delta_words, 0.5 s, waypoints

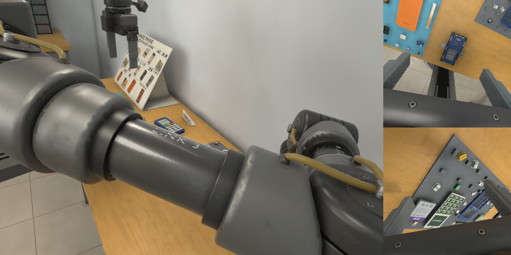R 154 470 460, -29 87 39, -93 -35 9, 110. L -184 212 729, 0 100 0, 65 0 -76, 110. Base. Camera 1384, 3 51 86, 100 -5 0

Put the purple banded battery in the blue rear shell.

R right 10 up 8 away 48 tipnear 6 ccw 23 tipright 12 L right 0 B500500500
